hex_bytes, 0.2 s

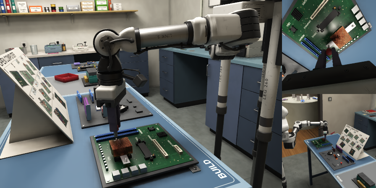R -84 257 543, 0 100 0, -18 0 -98, 17. Base. Camera 335, -1 30 95, 100 5 0

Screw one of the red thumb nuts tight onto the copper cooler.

8087F78287FF7FF7C4FF9800800800
